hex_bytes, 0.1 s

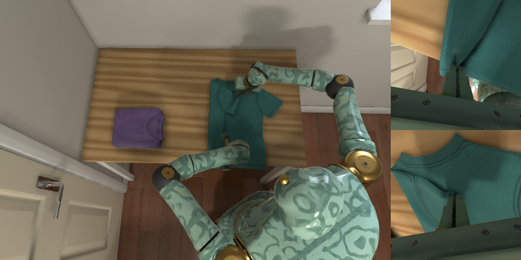R 162 1193 565, -34 94 0, 94 34 -3, 3. L 58 1195 243, -34 94 1, 94 34 -3, 3. Base. Camera 2015, -3 95 31, 100 3 0

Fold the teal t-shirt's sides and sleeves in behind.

7FF8117F1800800800D5C7FB8157ED800800800E13800800800
